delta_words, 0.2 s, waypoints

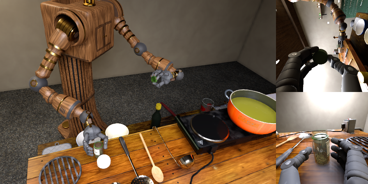R -135 804 608, 43 2 -90, -90 0 -43, 52, tips 0 -37 144, 23 33 147, 0 33 147, -23 32 147. L 158 649 1029, -77 -17 -62, -3 97 -22, 34, tips 0 22 144, 23 -17 145, 0 -30 146, -23 -17 146. Camera 844, 5 59 81, 100 -8 0

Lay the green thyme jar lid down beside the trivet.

R left 2 up 1 ccw 1 open 2t500501500i500502500m500502500r500503500 L left 1 up 1 tipaway 0 close 14t500474488i500510497m500523493r500510497
